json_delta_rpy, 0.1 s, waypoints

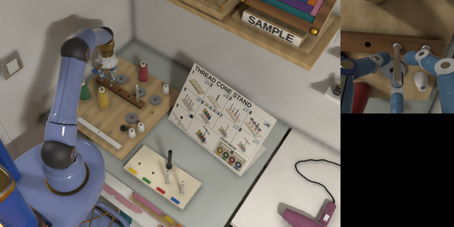R 561 243 92, 0 0 -100, 44 90 1, 23, tips 0 -19 146, 17 10 146, -17 10 147. Base. Camera -275 -647 1439, 50 32 -80, 59 -81 4

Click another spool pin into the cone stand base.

{"arm": {"position": {"x": 0.0, "y": 0.0, "z": -2.0}, "rotation": {"roll": -0.1, "pitch": -0.5, "yaw": -0.3}, "thumb": {"thumb_x": 0.0, "thumb_y": -0.1, "thumb_z": -0.2}, "index": {"index_x": -0.1, "index_y": -0.5, "index_z": 0.0}, "middle": {"middle_x": -0.7, "middle_y": 0.2, "middle_z": 0.1}}}
